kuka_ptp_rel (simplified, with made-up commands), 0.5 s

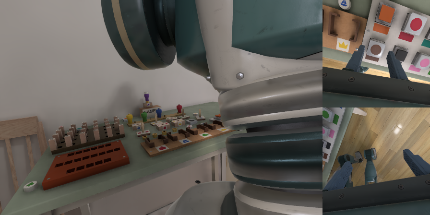R joints 106 63 -85 115 -74 104 -125, 384 -271 236, 0 0 -100, 0 -100 0, 110. L joints 101 15 -111 112 -93 77 -34, 371 32 60, 11 12 -99, 76 -65 1, 48. Torso joints 323. Base. Camera -239 80 211, 91 37 -20, 36 -93 -10

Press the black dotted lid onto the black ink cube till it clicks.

L: PTP_REL {A1 3.74, A2 4.43, A3 4.22, A4 0.89, A5 7.03, A6 3.50, A7 14.24}
